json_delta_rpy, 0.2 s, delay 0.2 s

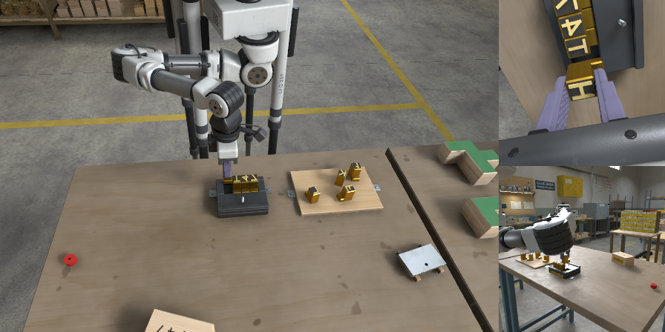R 510 -182 972, 0 0 -100, 97 -26 0, 28. Base. Camera 1070 -355 1623, -62 26 -74, 36 93 3

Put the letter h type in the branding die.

{"arm": {"position": {"x": 0.2, "y": -0.1, "z": -13.1}, "grip": 0.00}}
